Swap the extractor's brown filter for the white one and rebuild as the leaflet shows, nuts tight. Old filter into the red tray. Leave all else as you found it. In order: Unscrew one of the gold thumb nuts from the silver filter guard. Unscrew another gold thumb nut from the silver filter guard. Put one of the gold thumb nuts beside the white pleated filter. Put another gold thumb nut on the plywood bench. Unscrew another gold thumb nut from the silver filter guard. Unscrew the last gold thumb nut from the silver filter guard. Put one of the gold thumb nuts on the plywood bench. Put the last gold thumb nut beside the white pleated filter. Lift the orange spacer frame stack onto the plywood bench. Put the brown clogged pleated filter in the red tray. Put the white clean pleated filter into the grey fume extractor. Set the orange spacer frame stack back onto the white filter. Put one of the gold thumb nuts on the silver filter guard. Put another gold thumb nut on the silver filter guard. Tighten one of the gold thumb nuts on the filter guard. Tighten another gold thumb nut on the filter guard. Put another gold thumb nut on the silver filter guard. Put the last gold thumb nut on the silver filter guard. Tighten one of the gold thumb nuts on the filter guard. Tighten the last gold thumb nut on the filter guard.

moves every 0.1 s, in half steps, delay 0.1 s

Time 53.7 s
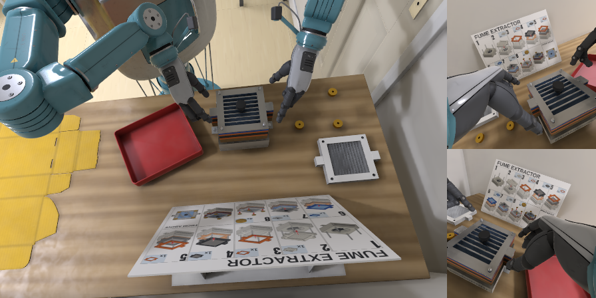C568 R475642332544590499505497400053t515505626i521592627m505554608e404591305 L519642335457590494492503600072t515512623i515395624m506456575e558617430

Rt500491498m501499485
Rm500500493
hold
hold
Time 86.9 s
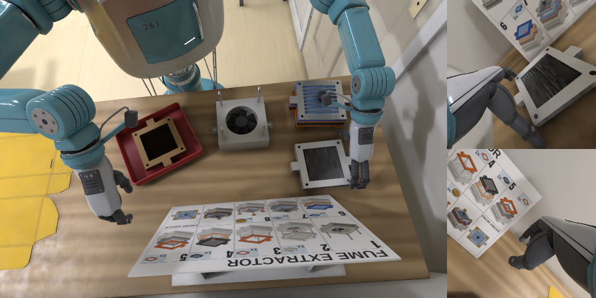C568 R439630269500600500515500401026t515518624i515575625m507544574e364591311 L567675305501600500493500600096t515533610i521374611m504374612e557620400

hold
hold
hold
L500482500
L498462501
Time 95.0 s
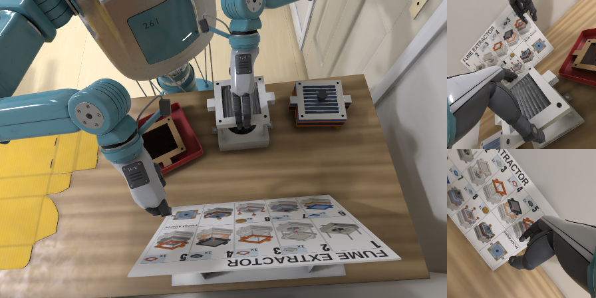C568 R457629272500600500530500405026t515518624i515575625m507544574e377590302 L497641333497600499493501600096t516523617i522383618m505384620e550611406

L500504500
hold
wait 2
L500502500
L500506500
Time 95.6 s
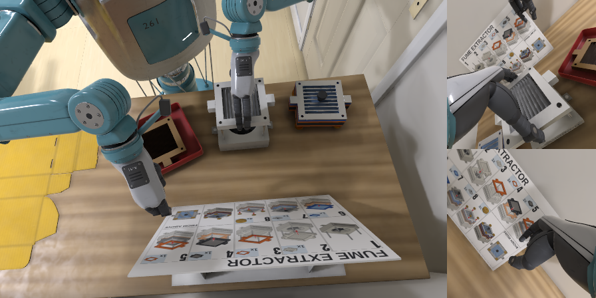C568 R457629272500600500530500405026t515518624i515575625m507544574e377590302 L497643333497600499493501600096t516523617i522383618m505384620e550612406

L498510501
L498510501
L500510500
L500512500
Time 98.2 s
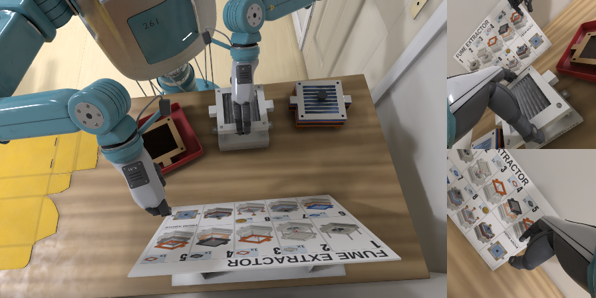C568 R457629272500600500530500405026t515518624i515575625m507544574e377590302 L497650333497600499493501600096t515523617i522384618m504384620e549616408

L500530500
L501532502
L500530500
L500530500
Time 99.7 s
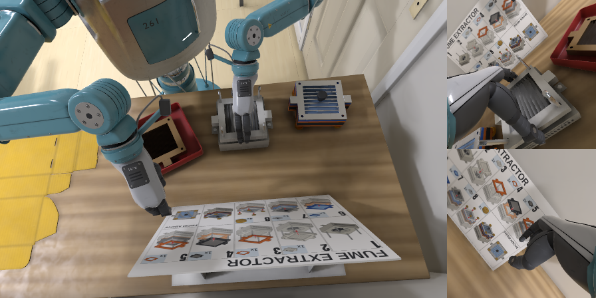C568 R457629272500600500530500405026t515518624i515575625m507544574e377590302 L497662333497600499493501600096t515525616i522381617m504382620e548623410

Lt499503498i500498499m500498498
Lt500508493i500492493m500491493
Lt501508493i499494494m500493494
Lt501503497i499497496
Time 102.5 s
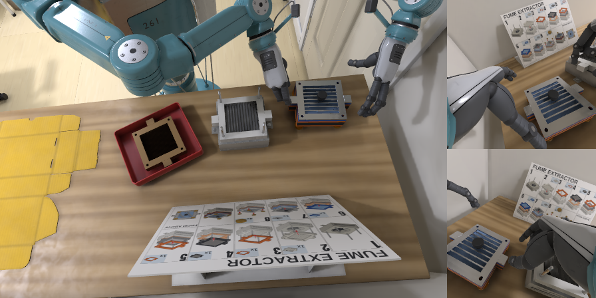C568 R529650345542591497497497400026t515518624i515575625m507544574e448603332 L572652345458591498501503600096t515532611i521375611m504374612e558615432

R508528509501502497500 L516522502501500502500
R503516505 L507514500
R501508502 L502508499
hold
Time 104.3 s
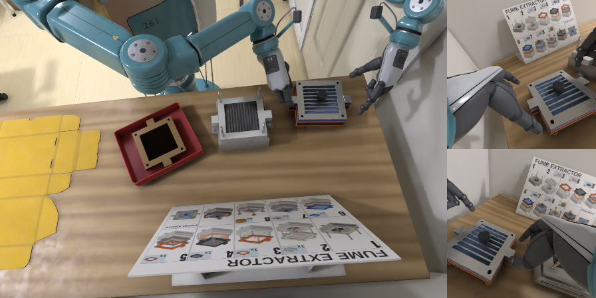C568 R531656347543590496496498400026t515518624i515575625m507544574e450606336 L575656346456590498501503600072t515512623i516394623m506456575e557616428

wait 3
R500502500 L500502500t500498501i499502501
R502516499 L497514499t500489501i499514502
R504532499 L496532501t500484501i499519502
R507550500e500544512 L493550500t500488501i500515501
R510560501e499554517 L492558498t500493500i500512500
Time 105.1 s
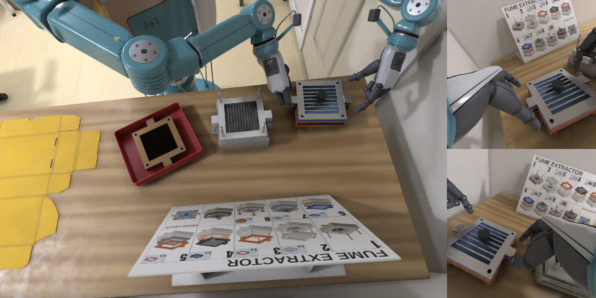C568 R531659346543590496496498400026t515518624i515575625m507544574e450608336 L575659346456590498501503600057t515504624i515407625m506457574e557618428

R509554499e499542517 L492552498i500512500
R509540499 L491540501t500498498i500510500
R506526501 L493528500t500493500i500505500
R506518501e500518507 L494520499t500488500i500502500
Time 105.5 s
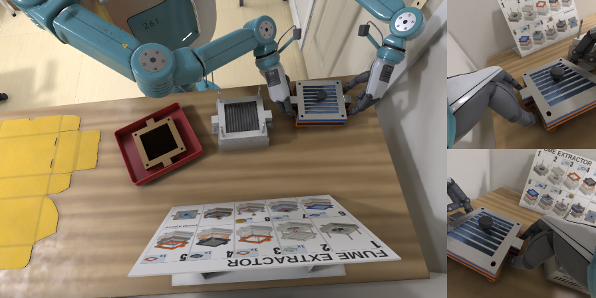C568 R533669346543590496496498400026t515518624i515575625m507544574e450616340 L573669346456590498501503600041t515496624i515423625m506457574e555622428

R502510499e498514504 Lt500489500
Lt500500499i500503500
Lt500494499i501511498m500500498
R500500500 Lt500497500i501500500m500499500
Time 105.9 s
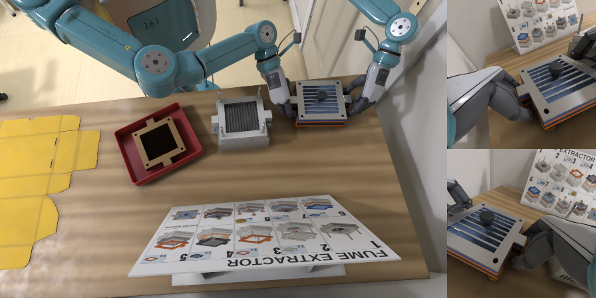C568 R534672346543590496496498400026t515518624i515575625m507544574e450619341 L573672345456590498501503600030t515485624i515425626m506457574e555624428

Lt500493500i500503500m500499500
Rt500505500i500494500 Lt500497501i499503501m500500501
Rt500511500i500488500 Lt500493500i500510500
Rt500511500i500488500 Lt500489500i500505500
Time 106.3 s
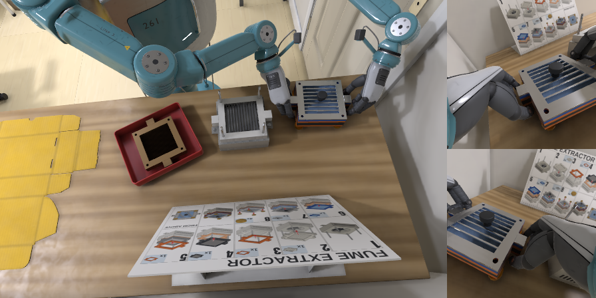C568 R534672346543590496496498400024t515519624i515574626m507544574e450619341 L573672345456590498501503600022t515480624i515430625m506456574e555624428

Rt500510500i500494500 Lt500488500i500506500
Rt500499500i500498499 Lt500500499i500503499
Rt500503499i501493498m500500499 Lt500496498i501510497m500500498
Rt501509497i502487496m500500497 Lt501490496i502515495m500500497
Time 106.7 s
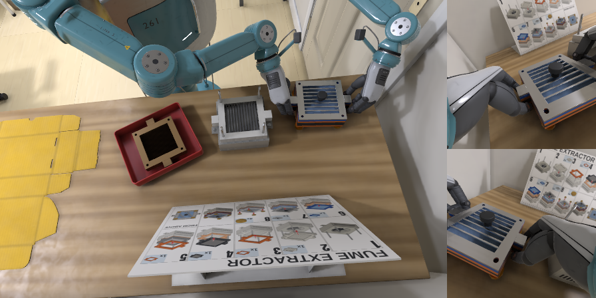C568 R534672347543590496496498400011t515528625i515565626m507544574e450619341 L573672346456590498501503600011t515472625i515435626m506457574e555624428

Rt501514496i502486496 Lt501486496i502515495m500500497
Rm500500497 Lt501486496i502513496m500500497
Rt501515496i502485496m500500497 Lm500500497
R500498500m500500497 Lm500500497
R500496500m500500497 L501496502m500500497
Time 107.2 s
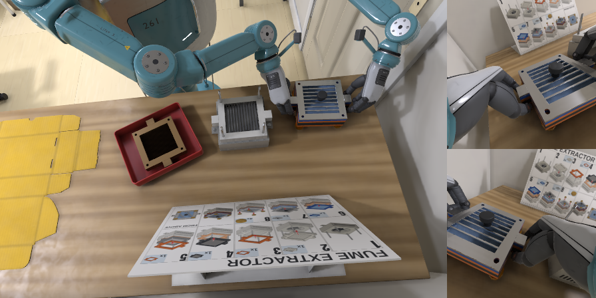C568 R534672346543590496496498400009t515528624i515562625m507544570e450619341 L573672345456590498501503600010t515472624i515439625m506456569e555624428

R500492500 L500492500
R500488500t502515496m500500497 L500488500m500500497
R498488501 L500486500
Rm500500497 Lm500500497
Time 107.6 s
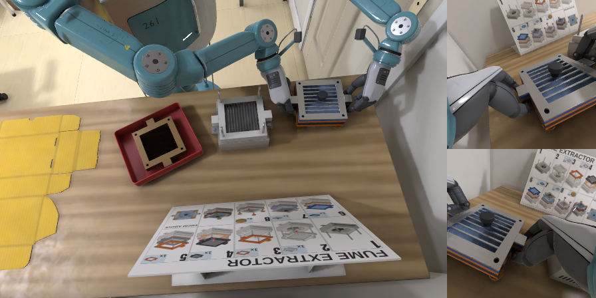C568 R534671346543590496496498400010t515528624i515562626m507544567e450618341 L573671346456590498501502600010t515472624i515438625m506456566e555623428

R500494500
R500496500
Rm500501498 Lm500499499
R498496501 L498494501
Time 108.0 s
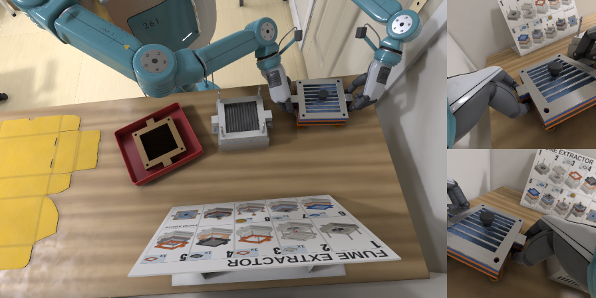C568 R534670346543590496496498400010t515528624i515562626m507544564e450618340 L573670346456590498501503600010t515472624i515438625m506456563e555623428

R498482501497500499500 L498482501497500499500
R500466500 L500466500
R501444502497500499500 L500444500
R500428500 L500426500
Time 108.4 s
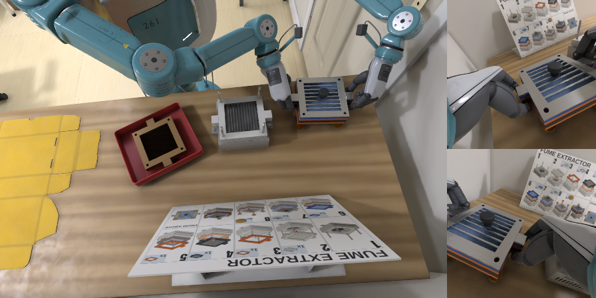C568 R534667346543590495496497400010t515528624i515562626m507545562e450616340 L573667346457590497501504600010t515472623i515438625m506455563e556622430

R498416501 L498414501e513462508
R498412501e504442488 L498410501e513460506
R498420501e503442491 L498420501e509466503
R494434499e499454491 L494434499e506474501
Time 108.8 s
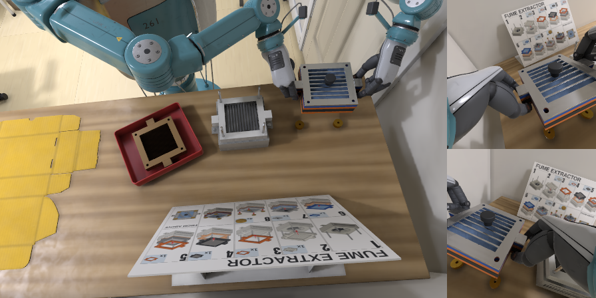C568 R534651347544590495496496400010t515528624i515562626m507545562e451607338 L573651346457590497500504600010t515472623i515438625m506455563e558615431

R483452496500498500500e492462484 L484452498e503482505
R472466494e484464475 L473466496
R457480490500498500500e474474464 L457482492498498501500
R442490485 L443490489
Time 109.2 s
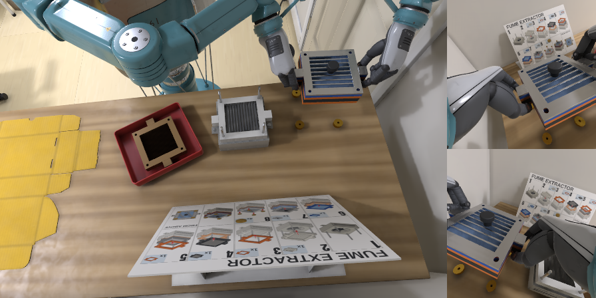C568 R531640346544590495497496400010t515528624i515562626m507545562e450598334 L570640345457590497501504600010t515472623i515438625m506455563e559611432

R425496480500496500500 L425496487500496500500
R411496477500496500500 L410496482500496500500
R402496473501496502500e434472438 L401496481500496500500
R397498474501496502500e428448444 L398498483501496502500
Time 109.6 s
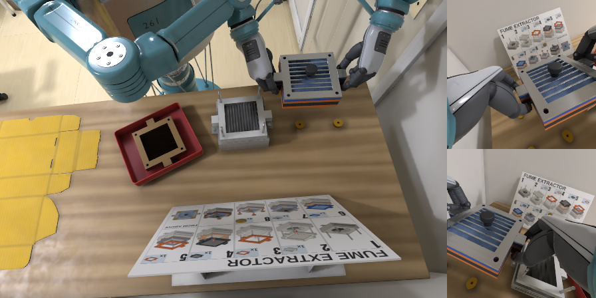C568 R516639342544590496499496400010t515528624i515562626m507545562e440596323 L555639342457590495498504600010t515472623i515438625m506455563e560613436

R397498474501496502500e420452447 L397498481499496503500
R397498474500496500500e420474454 L397496481498496501500
R404498477500496500500e420470461 L403496482498496501500
R414498477501496502500e424464471 L414496485
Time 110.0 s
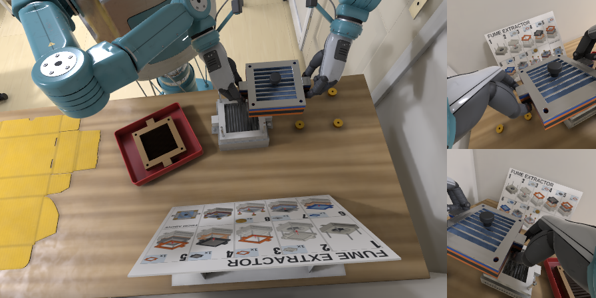C568 R495638336544590497502496400010t515528624i515562626m507545562e424588311 L534639338457590494495504600010t515472623i515438625m506455563e559614435

R431498483 L433498489500498500500
R449502488499498503500 L449500491500498500500
R467506490 L467506493
R481512496500498500500 L481512496
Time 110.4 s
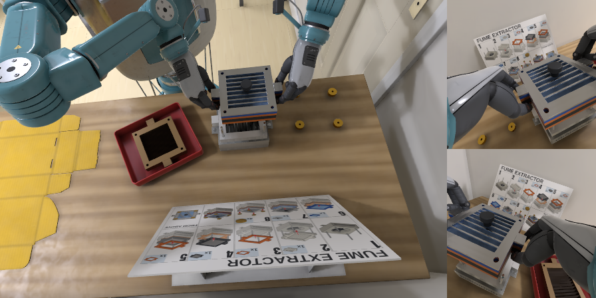C568 R480639333544590498505496400010t515528624i515562626m507545562e411584306 L519639335457590493493504600010t515472623i515438625m506455563e558615430

R492518498 L493518500
R497518499 L498518501
R500512500 L501512502
L501504502500498500500
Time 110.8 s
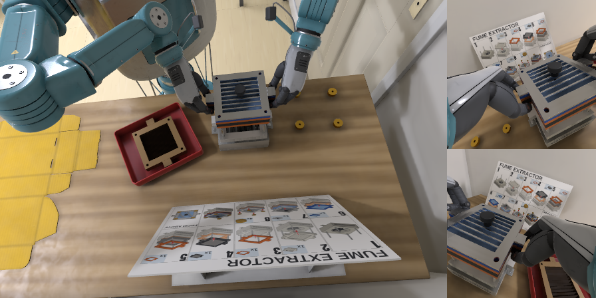C568 R478642332544590499505496400010t515528624i515562626m507545562e408586305 L516642334457590493493504600010t515472623i515438625m506455563e558617430

L500498500
hold
hold
R500510500 L500510500e501498502
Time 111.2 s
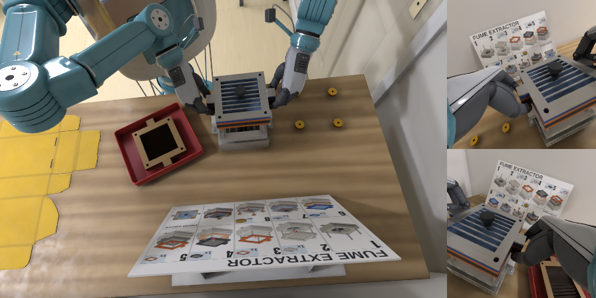C568 R478643332544590499505496400010t515528624i515562626m507545562e409586305 L516643334457590492492504600010t515472623i515438625m506455563e558617430

R498522501 L500522500
R498530501 L500530500
R499532503 L499534503
R501532502 L499532503
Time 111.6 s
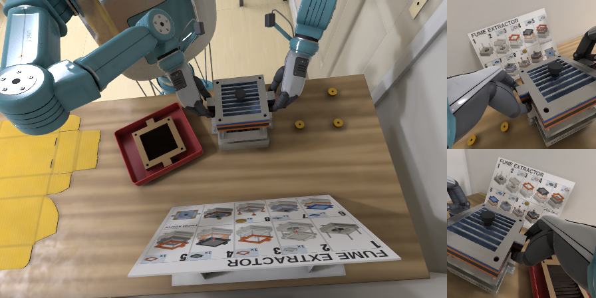C568 R478647332544590499505496400010t515528624i515562626m507545562e409589305 L516647334457590493492504600010t515472623i515438625m506455563e558618430

R498538501 L501536502
R500544500t501516496i503484495 L500538500t502488497i503515495
R501530502 L501532502
R499524503 L499526503
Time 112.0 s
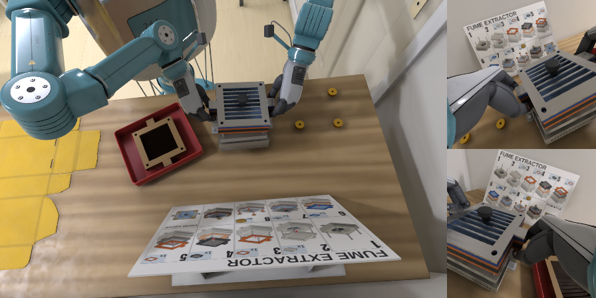C568 R478654332544590499505496400000t516536622i517554624m507545562e410594305 L516654334457590493492504600010t515471623i516438625m506455563e557621431

R501520502t500505499 L499528503
R500512500t499502500i500495499 L499526503
R500506500t498492503i497511503m499499509 Lt500491498i501512496
Rt498490503i498512502
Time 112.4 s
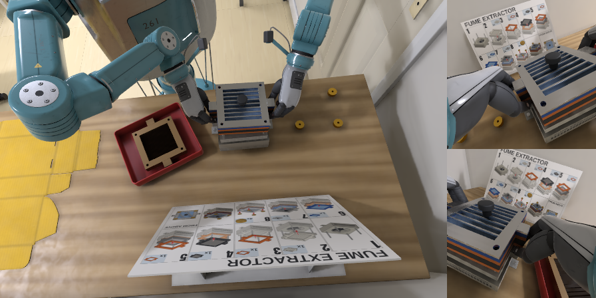C568 R478657332544590499505496400000t517541622i517552623m507545562e411596305 L516658334457590492492505600002t517466622i517444623m506455563e556623432

Rt498488503i498512502 Lt500493498
R502502499500500500500t497488503i498510502 L502500499500500500500t500492498i501510497
Rt496488503i499504501m500500502 Lt501491498
R501502502t496488503i500497500m500500502
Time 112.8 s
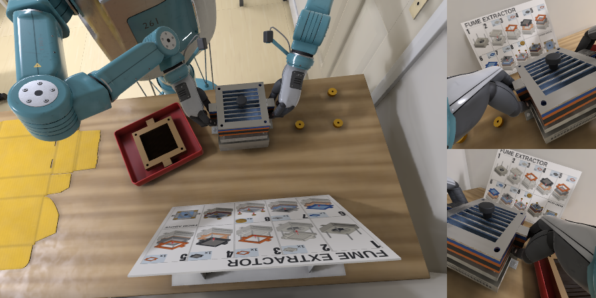C568 R478657332545589498505496400002t517537623i515564626m506544571e411596305 L516657334457590492492505600001t516466623i516445623m506455563e556623432

Rm500500502 Lt501490497
Rt500501500i501495499m500500502 Li501510497
Rt502505499 L500498500
Rt502506499i501495499
Rt502506499
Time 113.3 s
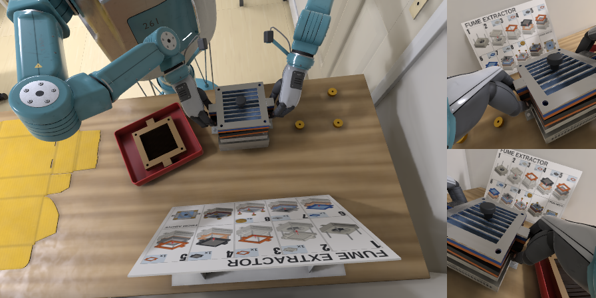C568 R478657332544590499505496400011t514528625i515563626m506544574e411596305 L516657334457590492492505600000t516466623i516446624m506455563e556623432

Rt501506499 Lt502489497i502510497
Rt501507498i500494498 L500498500
Rt502508498
Rt502508498i501493498
Rt502509498
Rt502507498i501495498 L498500501t501491497i501509496
Rt502500498i500501498 Lt500496499i500504499
Rt502494498i500507498 Lt500501500i500499500
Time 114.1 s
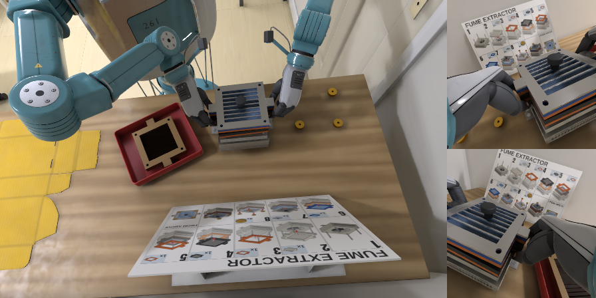C568 R478657332545590499505496400009t515530625i515564625m506544574e411596305 L517657334457590492492505600000t516465623i517446624m506455563e556623432

Rt502493499i500508499 L500500500t500501500
Rt501493499i500508500 Lt500501500i500499500
Rt500495501i500504501 Lt500502500i500498500
Rt499497501 Lt501504500i500495500m500500501
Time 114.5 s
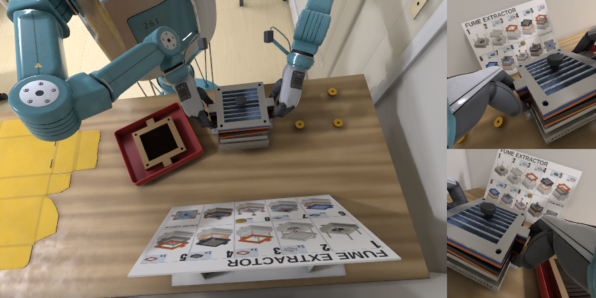C568 R478657332545589499505496400021t516522623i515572624m506544574e411596305 L516657334457590492492505600004t516468623i517444624m506455563e556623432

Lt500512501i499484501m500500502
Lt500513501i499481501m500501507
Lt500511501i499485500m500500506
Lt499503500i499496500m500500506
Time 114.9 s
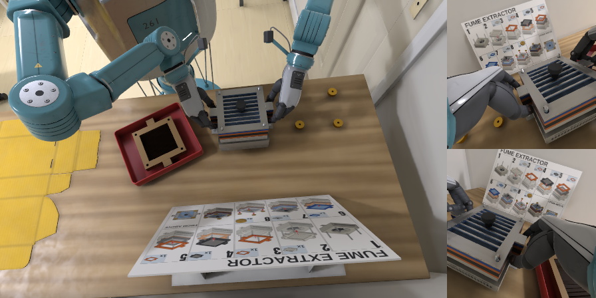C568 R478657332545590499505496400024t516520624i515573625m506544574e411596305 L516657334457590492492505600024t516480624i516426625m506456567e556623432

Lt500499500i500502500m500500505
Lt500497500i500504500m500501504
hold
Lm500500501
hold
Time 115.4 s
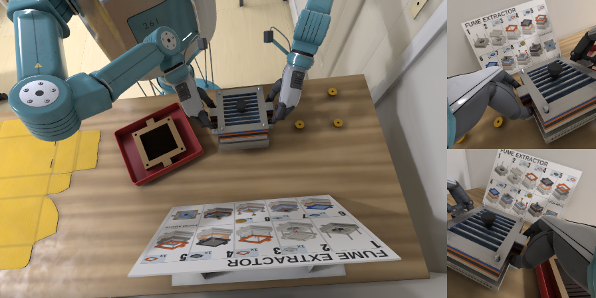C568 R478657332545590499505496400024t516520624i515573625m506544574e411596305 L516657334457590492492505600024t515480625i515426625m506456574e556623432

hold
Rt500499500i500501500 Lt500501500i500499500
hold
R497494499 L500496500
R494478499 L503484501
R492456498 L506470501
R488436500 L508458502
R498424504499496503500 L513450501500502500500
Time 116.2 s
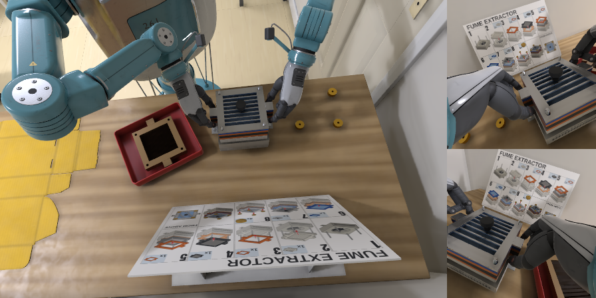C568 R477653332545589499505496400025t516519624i515574625m506544574e409593305 L517654334457590492492505600025t515481625i515426625m506456574e557621432

R524422511497486507500 L519448500501504497500
R549434521495476510500 L528452499498508494500
R565456527493468512500 L538462497498516489500
R572476530493466512500 L548474497498520487500
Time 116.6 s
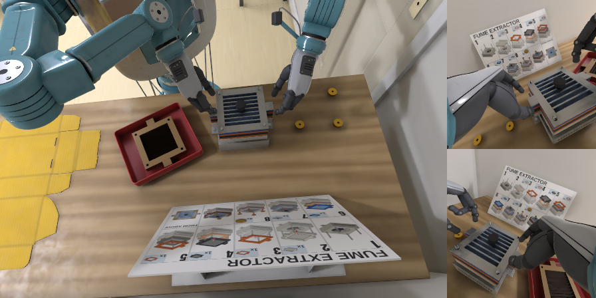C568 R481638334541591501515494401025t516519624i515574625m506544574e410583306 L521644334459591493495506600025t515481625i515426625m506456574e558617431

R573488529493466512500 L553488497497522485500
R573494529492466513500 L554500496497524485500
R575500530492464513500 L556508495497524485500
R575506530493464512500 L557512496496524483500
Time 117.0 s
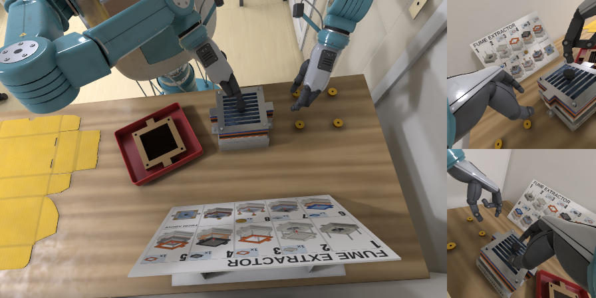C568 R495634340531595504539491408025t516519624i515574625m506544574e419579311 L532641334467594497511507599025t515481625i515426625m506456574e558614429

R572510530493464512500 L556516497498524482500
R572514530492466513500 L556518497498524482500
R573518531492466513500 L556522497496524483500
R575524530494466513500 L556526497496524483500
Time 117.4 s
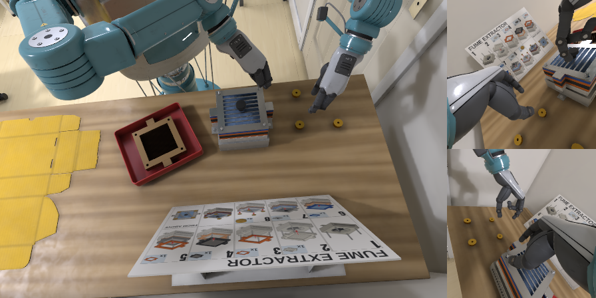C568 R510636347521598506561491422025t516519624i515574625m506544574e429579317 L544644333478598500529506596025t515481625i515426625m506456574e557614425

R575530530494464513500e548540531 L557530496498524482500
R573536531493464512500e552568533 L554532496498524482500
R573546531493466512500e551586538 L553540497497522485500
R569558529493468512500e549584547 L547544498497520485500
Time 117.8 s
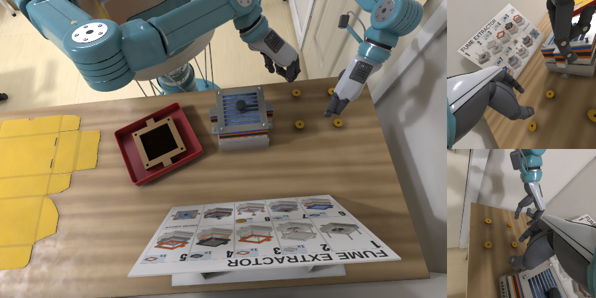C568 R525642354510599505580495440025t516519624i515574625m506544574e440587324 L556650333490599501546504589025t515481625i515426625m506456574e556614420

R562572526492470510500e543578551 L538546499498516487500
R549576521493476507500e533566548 L529542500499512491500
R530568514496484505500e520558535 L519536500498508494500
R513552506e508548519 L512528500499506496500
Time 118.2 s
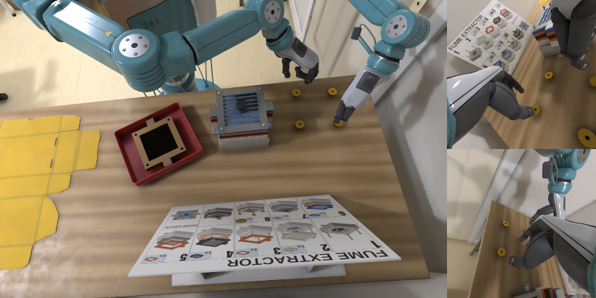C568 R538655359501600501591499458025t516519624i515574625m506544574e450602335 L564659333498600501556501583025t515481625i515426625m506456574e553615415

R506536501500498500500e502532511 L506520498
R503522501 L502512499
L500508500
hold
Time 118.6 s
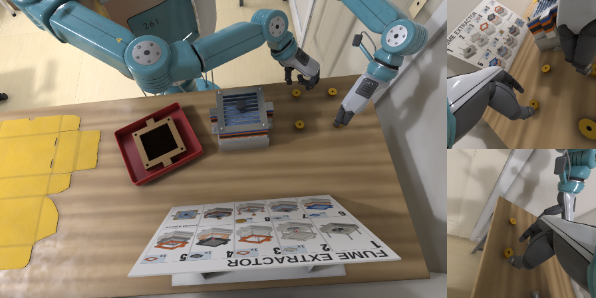C568 R540664360500600500592500461025t516519624i515574625m506544574e451609338 L566664332500600500558500581025t515481625i515426625m506456574e552616413

hold
hold
Li500499500
Lt500506501i501493502m499500509
Lt500516502i503482502m499494528
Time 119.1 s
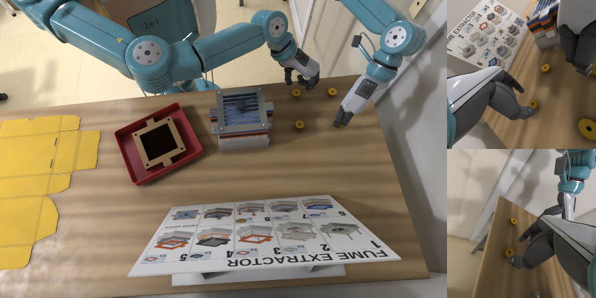C568 R540664360500600500592500461025t516519624i515574625m506544574e451610338 L566664332500600500558500581025t515481625i515425625m506456574e552617413

Lt500525499i506476499m499467545
Lt500524497i504480497m501443539
Lt500516497i503487497m503446520
Li503493498m500471503
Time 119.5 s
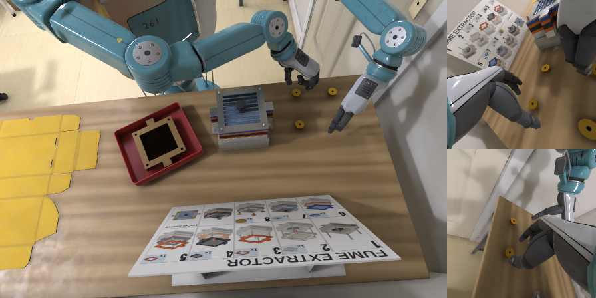C568 R540664360500600500592500461025t516519624i515574625m506544574e451610338 L566664332500600500558500581086t515507624i521399625m506415625e552617413

Li503497500m500488500
Lt500501500
hold
Lm500499500
Rt499497501i500504501m500499503
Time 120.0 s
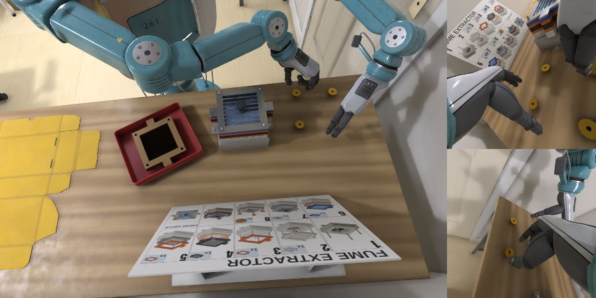C568 R540664360500600500592500461025t516519624i515574625m506544574e451610338 L566664332500600500558500581096t515512623i524394624m507394625e552617413

Rt499489502i501514502m499501518
Rt500478501i504522501m498520540
Rt500474498i507522499m500554545
Rt500481497i506517498m501554529
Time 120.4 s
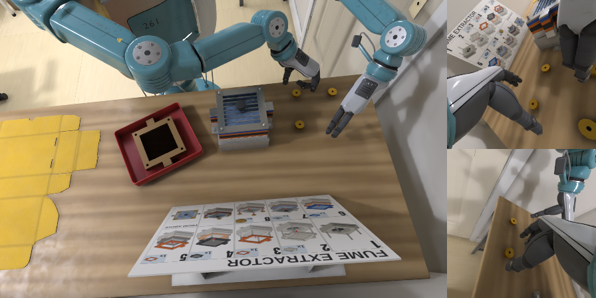C568 R540664360500600500592500461056t515502626i518593627m505553607e451610338 L566664332500600500558500581096t515512623i524394624m507394625e552617413

Ri504510498m502541509
Ri502504499m501518500
hold
R500502500t500501501i501498501m500498500 Lt500498501i500506501m500502500
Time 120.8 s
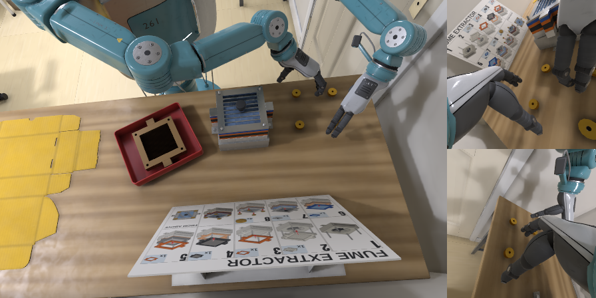C568 R540664360500600500592500461096t515489623i523606624m506605626e451610338 L566664332500600500558500581096t515512623i524394624m507394625e552617413

R498514501500498500500t500507501i500493501m500491500 L501514502t500493501i500511501m500508500
R498530501t500513501i500489501m500488500 L501530502t500488501i500514501m500512500
R497540499t501513501i500488500m500489500 L503538501t500487501i500512500m500512500
R498540501i500489500m500488500e497530507 L503536501i500512500m500512500
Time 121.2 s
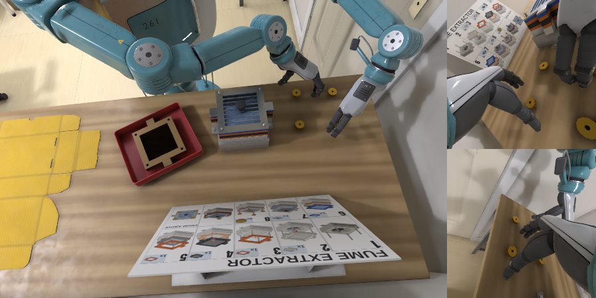C568 R540668360500600500593500462083t514497624i524596626m506595625e451611338 L566668333500600500558500581084t515504624i524408626m507404625e552618413

R498530501i500489500m500488500e495532508 L501528502t500495499i500511500m500512500
R500520500t500503498i500489500m500488500e497526507 L500522500t500497498i500512500m500512500
R500510500t499508500i500489500m500489500e498514504 L500510500t500492499i500505500m500512500
R500506500t499511500i500495500m500495500 L500504500499500498500t500490500i500505500m500505500
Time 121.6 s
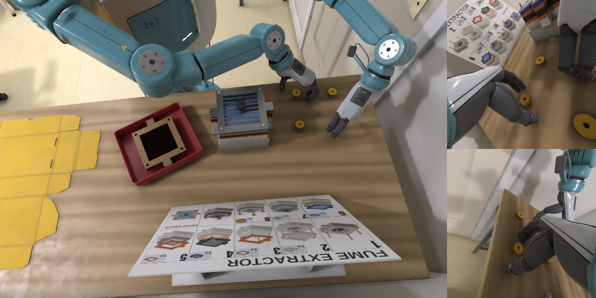C568 R539674360500600500592500462060t516505624i524581626m506580626e450617339 L567674333500600500558500581060t515495625i524422626m507419625e550620412

Rt500511500i500495500m500496500 Lt500488500m500505500
Rt500504500i500499500m500499500 Lt500499500m500502500
Rt500501499i500495499m500496499 Lt500495499i500505499m500506499
Rt500501500i500498500m500499500 Lt500497500i500501500m500501500
